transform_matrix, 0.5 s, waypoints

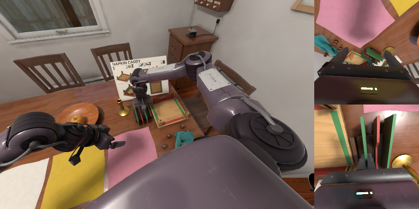R 536 -198 54, 0 0 -100, 24 97 0, 5. L 389 30 184, 17 -39 -91, 92 39 0, 110. Base. Head -33 52. Camera 119 -41 675, 51 -33 -79, -54 -84 0
right matrix: -0.972 0.236 -0.002 0.536 0.236 0.972 -0.001 -0.198 0.002 -0.001 -1.000 0.054; gripper: 0.005
left matrix: -0.354 0.921 0.165 0.389 0.835 0.391 -0.388 0.030 -0.422 0.000 -0.907 0.184; gripper: 0.110
base: 0.000 0.000 0.000
head: -0.576 0.908

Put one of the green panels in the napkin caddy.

right matrix: -0.972 0.236 -0.003 0.534 0.236 0.972 -0.001 -0.203 0.002 -0.001 -1.000 0.134; gripper: 0.000
left matrix: -0.354 0.921 0.165 0.388 0.835 0.391 -0.388 0.030 -0.421 0.000 -0.907 0.184
